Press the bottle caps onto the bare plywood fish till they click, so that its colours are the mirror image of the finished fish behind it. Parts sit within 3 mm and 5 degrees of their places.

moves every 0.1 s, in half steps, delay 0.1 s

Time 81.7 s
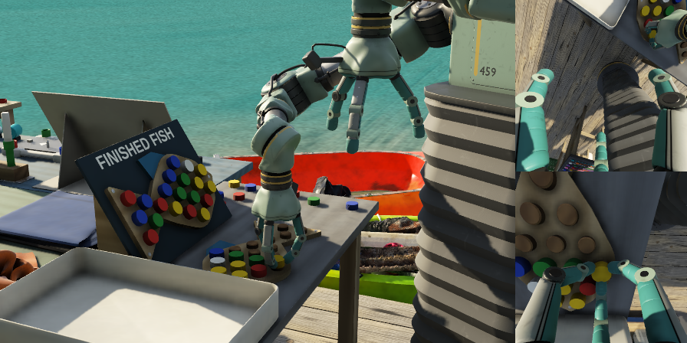C517 R504643562500600500560500420023t500481646i517510646m483510646e513573631 L539565511500600500442500581142t500582647i571459647m429459647e590513464

R502536500
Rt500523487i471484480m528483481
hold
hold
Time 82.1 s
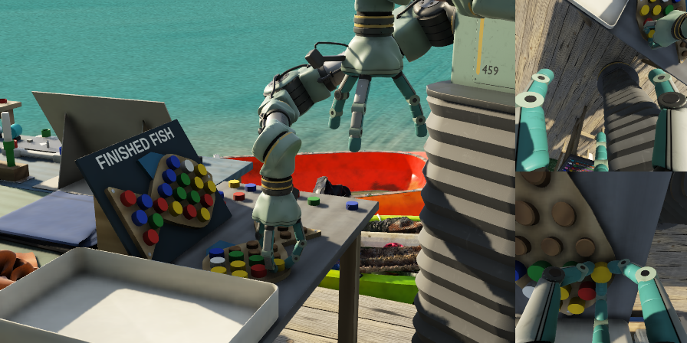C517 R504644562499600500560500420022t500481645i517509645m484510645e514574630 L540565512500600500442500581142t500582647i571459647m429459647e590513464

hold
hold
R502512502t500512495i484491492m515491492
R502496502t500500501i499500500m500500501
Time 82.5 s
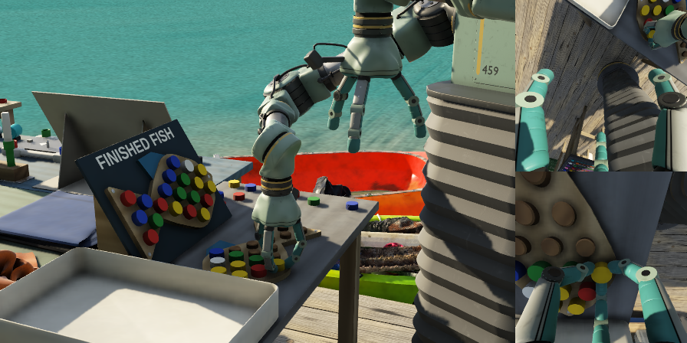C517 R504644562500600500560500420022t500481645i518509645m484510645e514574630 L539565512500600500442500581142t500582647i571459647m429459647e590513464

R502492502t500499500i501500500m499500500
R502492502t500498499i501501500m498501500
R502492502t500497499i502501500m497501500
R504486502t500493500i505503500m493504500
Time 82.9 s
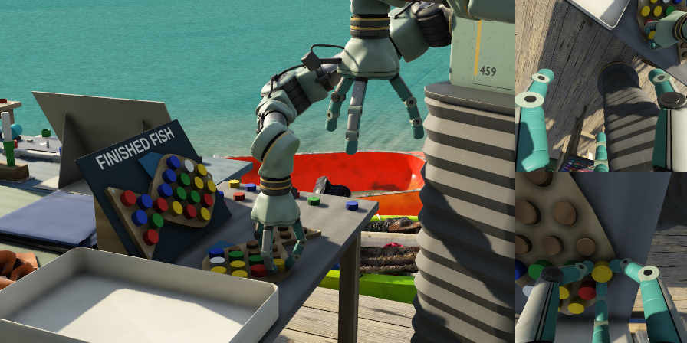C517 R504643562501600500560500420028t500478645i521511646m482511646e513573631 L538565511500600500442500581142t500582647i571459647m429459647e590513464

R504468502t500493501i506504500m493504501
R505452506t500495501
R502454536t500497501i502502501
R502472572500498500500
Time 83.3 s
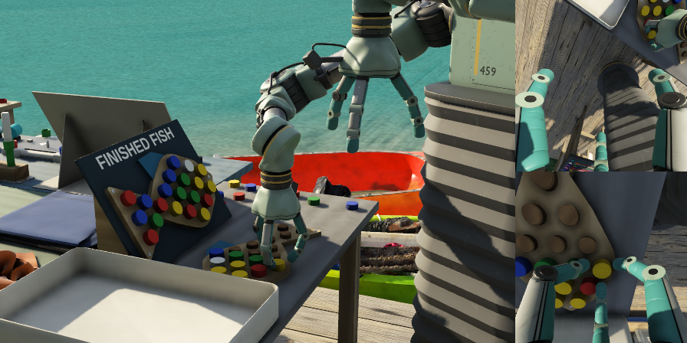C517 R504638562500600500560500420042t500471646i526515646m475515646e512570633 L539565511500600500442500581142t500582647i571459647m429459647e590513464

R500488609500496500500m499500500
R500496627500494500500
R501498637500492500500
R502500639500492500500
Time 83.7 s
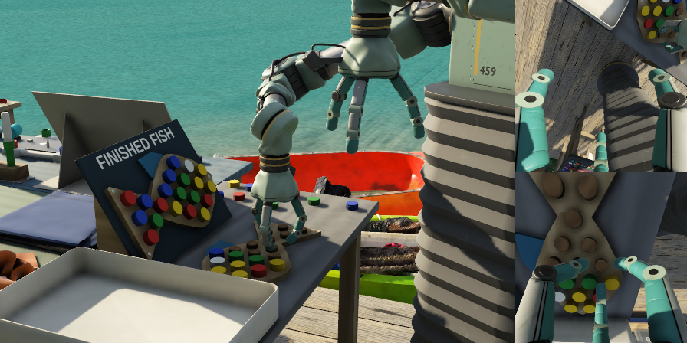C517 R504636580500600500562500422044t500470647i526515647m474515646e516564652 L539565512500600500442500581142t500582647i571459647m429459647e590513464

R501500637500492500500
R499500635500494500500
R499500637500494500500
R499500637500494500500
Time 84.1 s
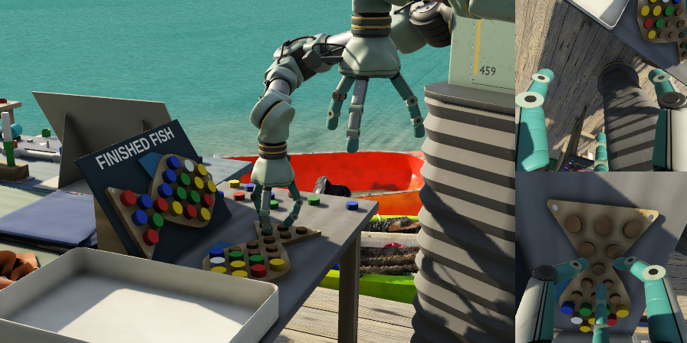C517 R503637604500600500566500425044t500470647i526515647m474515646e524554670 L539565511500600500442500581142t500582647i571459647m429459647e590513464

R502502639500494500500
R499502637500494500500
R499504637500494500500
R499504637500494502500
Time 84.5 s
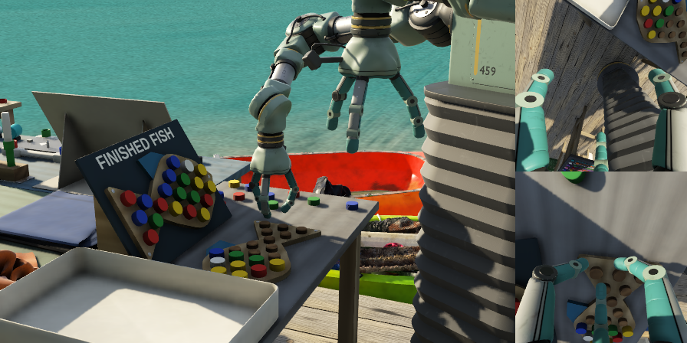C517 R503637628500600500568500427044t500470647i526515647m474515646e532540683 L539565512500600500442500581142t500582647i571459647m429459647e590513464

R501504637500494502500
R501506637500494500500
R499506637500494500500
R499508635500494500500
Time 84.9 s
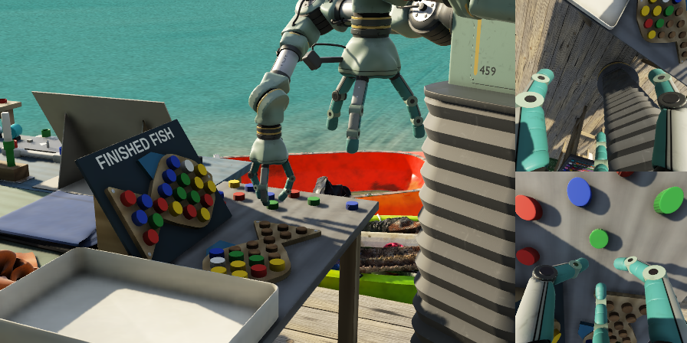C517 R502639652500600499571500430044t500470647i526515647m474515646e537528687 L539565511500600500442500581142t500582647i571459647m429459647e590513464

R501508619502494502500
R500506593
R502504554500496500500
R503500524500498500500
